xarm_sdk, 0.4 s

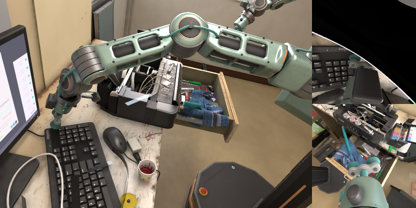R 499 -27 255, 11 65 -75, 98 3 17, 40. L 516 783 32, 32 24 -92, 88 -43 20, 40. Camera -30 934 543, 54 -59 -60, -62 -76 20
right.set_servo_cartesian([499.0, -27.1, 255.4, 167.2, -39.6, 99.8])
right.set_gripper_position(850)
left.set_servo_cartesian([515.9, 782.7, 32.4, 167.8, -20.4, 68.5])
left.set_gripper_position(850)

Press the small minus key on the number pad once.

right.set_servo_cartesian([498.9, -27.1, 255.3, 167.2, -39.6, 99.8])
left.set_servo_cartesian([516.0, 782.9, 22.1, 167.7, -20.5, 68.5])
